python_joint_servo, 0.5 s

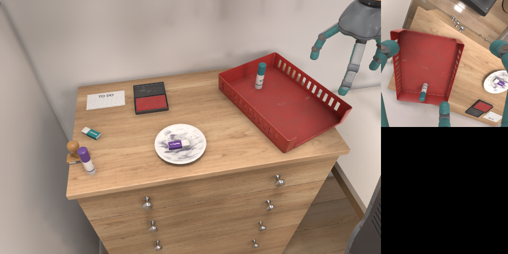R joints 20 13 78 -34 108 -144, 471 -149 286, 0 0 -100, 0 100 0, 128, tips 0 -72 147, 62 36 147, -62 36 147. Torso joints 519. Camera 6 273 682, 67 -11 -74, -18 -98 -1
arm.servo_j([0.347, 0.225, 1.368, -0.601, 1.880, -2.518])
arm.gripper.move(0.128)
arm.move_thumb(0.000, -0.072, 0.147)
arm.move_index(0.062, 0.036, 0.147)
arm.move_middle(-0.062, 0.036, 0.147)
torso.move(0.519)

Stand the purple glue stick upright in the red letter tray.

arm.servo_j([0.099, 0.175, 1.513, -0.543, 1.752, -2.080])
arm.gripper.move(0.094)
arm.move_thumb(0.000, -0.059, 0.146)
arm.move_index(0.044, 0.026, 0.146)
arm.move_middle(-0.044, 0.026, 0.146)
